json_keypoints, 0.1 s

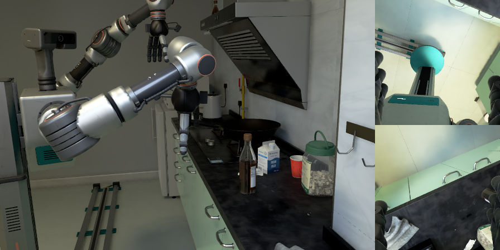R 389 -545 324, 10 28 -96, 48 83 29, 126, tips 0 -75 145, 23 74 147, 0 74 147, -23 74 147. L 475 -95 533, 0 0 -100, 0 -100 0, 126, tips 0 76 145, 23 -74 147, 0 -74 147, -23 -74 147. Base. Camera 31 -1404 546, 38 90 -20, 92 -39 -3
{"right": {"points": [377.8, -578.3, 438.7, 354.6, -605.3, 302.8, 424.0, -484.0, 345.4], "thumb": [0.0, -75.3, 145.1], "index": [23.0, 73.7, 146.7], "middle": [0.0, 73.7, 146.7], "ring": [-23.0, 73.7, 146.7]}, "left": {"points": [474.9, -94.6, 652.6, 475.1, -167.8, 532.7, 474.9, -21.7, 532.5], "thumb": [0.0, 75.7, 144.9], "index": [23.0, -74.1, 146.5], "middle": [0.0, -74.1, 146.5], "ring": [-23.0, -74.1, 146.5]}, "base": [0.0, 0.0, 0.000]}

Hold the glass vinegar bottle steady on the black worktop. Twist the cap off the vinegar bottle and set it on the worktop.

{"right": {"points": [401.9, -543.6, 405.3, 379.7, -568.5, 268.8, 455.6, -451.9, 313.4], "middle": [0.0, 73.6, 146.8], "ring": [-23.0, 73.6, 146.8]}, "left": {"points": [475.2, -94.1, 652.5, 475.4, -167.3, 532.6, 475.2, -21.2, 532.4]}}
